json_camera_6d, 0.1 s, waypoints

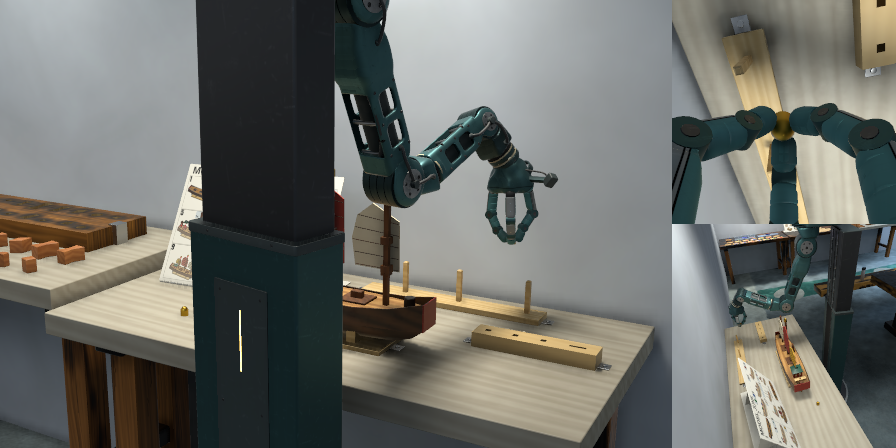R 359 24 1794, 6 98 19, -95 11 -30, 12, tips 0 -15 152, 12 7 152, -12 7 152. Base. Camera 1377, 0 -97 -24
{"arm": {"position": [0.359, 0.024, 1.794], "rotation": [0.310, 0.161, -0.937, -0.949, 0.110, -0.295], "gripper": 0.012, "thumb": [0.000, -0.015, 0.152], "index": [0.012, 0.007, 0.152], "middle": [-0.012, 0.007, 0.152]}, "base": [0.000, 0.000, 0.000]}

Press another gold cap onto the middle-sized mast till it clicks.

{"arm": {"position": [0.360, 0.025, 1.794], "rotation": [0.304, 0.163, -0.939, -0.951, 0.103, -0.291], "gripper": 0.000, "thumb": [0.000, -0.007, 0.148], "index": [0.001, 0.001, 0.146], "middle": [-0.002, 0.001, 0.146]}, "base": [-0.029, 0.000, 0.000]}
